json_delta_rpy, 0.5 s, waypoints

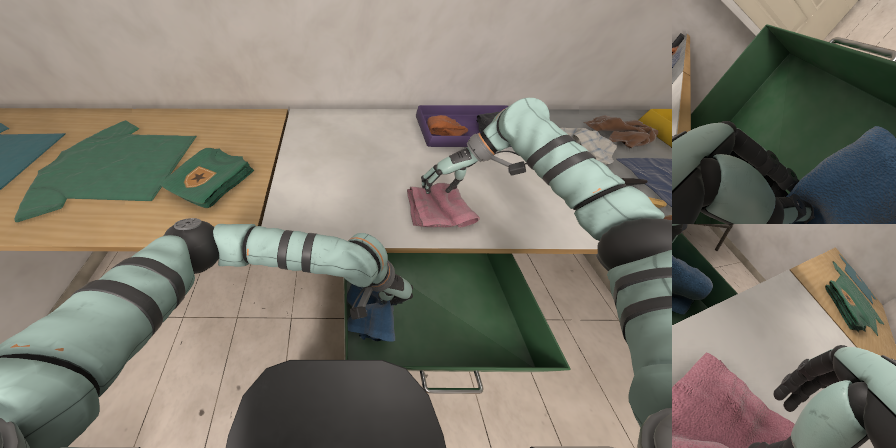R 573 -271 903, 0 0 -100, 2 100 0, 39, tips 13 13 104, 18 65 105, 3 65 105. L 317 -128 795, 0 7 -100, 2 100 7, 3, tips 14 -27 105, 18 -43 106, 3 -42 105. Base. Head 0 45. Camera 156 -2 1327, 58 0 -81, 0 -100 0

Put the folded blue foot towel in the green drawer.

{"right": {"position": {"x": 0.0, "y": 0.1, "z": 0.0}, "rotation": {"roll": 0.1, "pitch": -0.1, "yaw": 0.0}, "thumb": {"thumb_x": 0.1, "thumb_y": -0.2, "thumb_z": 0.0}, "index": {"index_x": -0.1, "index_y": -0.2, "index_z": 0.0}, "middle": {"middle_x": 0.0, "middle_y": 0.3, "middle_z": -0.7}}, "left": {"position": {"x": 0.3, "y": -85.2, "z": -49.8}, "rotation": {"roll": 12.8, "pitch": -0.1, "yaw": -0.1}, "grip": 0.00, "thumb": {"thumb_x": 5.7, "thumb_y": -43.7, "thumb_z": -26.6}, "index": {"index_x": -2.8, "index_y": 28.5, "index_z": -17.7}, "middle": {"middle_x": 1.0, "middle_y": 12.1, "middle_z": -7.9}}, "base": {"forward": 0.0, "left": 0.2, "turn_left": 0.0}, "head": {"pan": -0.1, "tilt": 0.0}}
